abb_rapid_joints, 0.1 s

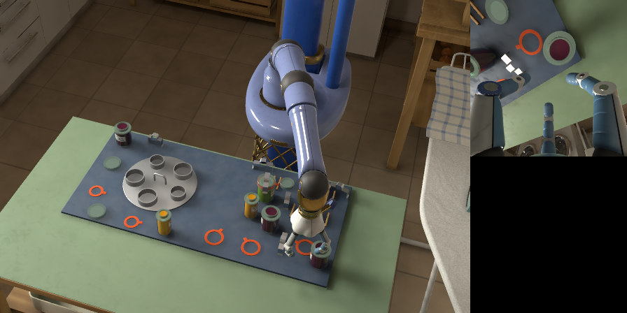R joints -17 62 9 43 -8 75 -3, 656 222 122, 0 0 -100, 90 44 0, 65, tips 0 -41 147, 35 20 146, -35 20 146. Torso joints 536. Base. Camera 1719 328 1537, -67 -20 -72, -31 95 3
MoveAbsJ [-17.2,62.1,8.6,43.1,-7.8,75.2,-3.0], vmax, fine, tool0;
g_MoveTo 65.2;
Set_thumb [0.0,-41.0,146.6];
Set_index [34.9,20.2,146.2];
Set_middle [-34.9,20.2,146.2];
Set_torso [535.5];
Set_base [0.0,0.0,0.0];

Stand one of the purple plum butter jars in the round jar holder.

MoveAbsJ [-17.1,62.0,8.6,43.4,-7.8,75.0,-3.0], vmax, fine, tool0;
g_MoveTo 65.3;
Set_thumb [0.0,-40.6,145.8];
Set_index [35.2,20.4,146.2];
Set_middle [-35.2,20.4,146.2];
Set_base [0.2,0.2,0.0];
